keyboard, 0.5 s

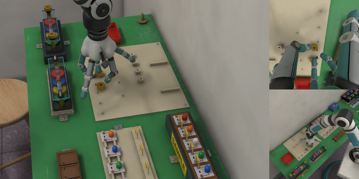R -98 850 1028, 0 100 0, -77 0 64, 39, tips 0 -27 146, 111 -36 130, 16 23 146, -16 22 146, -112 -36 130. Base. Camera 904, 1 66 75, 100 -1 0

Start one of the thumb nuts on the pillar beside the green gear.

> a1 f10 w1 x1 index 1 0 -1 little 0 0 2
